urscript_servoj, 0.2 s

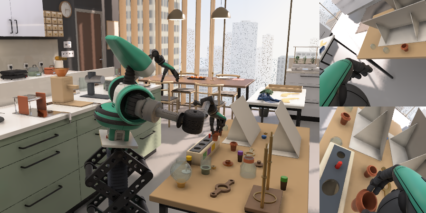R joints 84 42 -77 105 -120 66 -144, 548 -62 938, 0 -1 -100, 88 48 0, 34, tips 15 21 124, 23 69 125, 7 71 126, -10 42 57, -22 41 52. L joints 38 77 18 106 81 -104 12, 415 456 1175, 0 0 -100, -100 0 0, 96, tips 15 12 123, 21 -106 124, 4 -106 125, -13 -107 122, -28 -104 102. Torso joints 235. Base. Camera -206 -1675 1470, 24 95 -21, 97 -25 0
servoj([1.4601, 0.7344, -1.3369, 1.8303, -2.0984, 1.1468, -2.5150]) # right
rq_move(165) # right
set_thumb([0.015, 0.021, 0.124]) # right
set_index([0.023, 0.069, 0.125]) # right
set_middle([0.007, 0.071, 0.126]) # right
set_ring([-0.010, 0.042, 0.057]) # right
set_little([-0.022, 0.041, 0.052]) # right
servoj([0.6701, 1.3518, 0.3080, 1.8444, 1.4089, -1.8146, 0.2085]) # left
rq_move(0) # left
set_thumb([0.015, 0.012, 0.123]) # left
set_index([0.021, -0.106, 0.124]) # left
set_middle([0.004, -0.106, 0.125]) # left
set_ring([-0.013, -0.107, 0.122]) # left
set_little([-0.028, -0.104, 0.102]) # left
set_torso([0.235])
set_base([0.000, 0.000, 0.0000])

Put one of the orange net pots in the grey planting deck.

servoj([1.4378, 0.8970, -1.3146, 2.0467, -2.0361, 1.1394, -2.5582]) # right
rq_move(204) # right
set_thumb([0.016, 0.038, 0.120]) # right
set_index([0.022, 0.062, 0.123]) # right
set_middle([0.006, 0.061, 0.122]) # right
set_ring([-0.010, 0.043, 0.056]) # right
set_little([-0.021, 0.042, 0.051]) # right
set_base([0.000, 0.000, -0.0005])
